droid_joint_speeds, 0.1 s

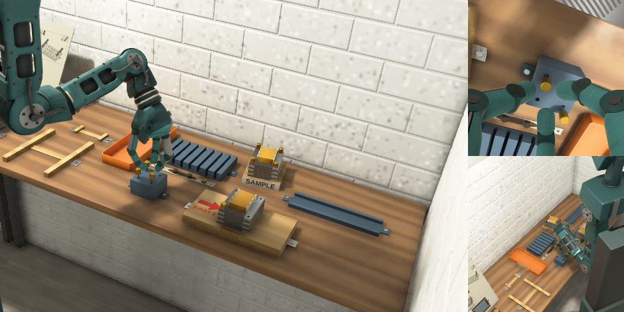R joints -9 -11 115 -40 -95 -106, 333 -30 105, 0 0 -100, -31 95 0, 23, tips 0 -20 152, 17 10 153, -17 10 152. Torso joints 811. Base. Camera -199 -975 794, 55 66 -52, 80 -59 9

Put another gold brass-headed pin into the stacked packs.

[0.00, -0.01, -0.27, 0.01, 0.22, 0.18, 0.84, 0.000, 0.000, 0.000, 0.000, 0.000, 0.000, 0.000, 0.000, 0.000, 0.000, 0.000, 0.000, 0.00]
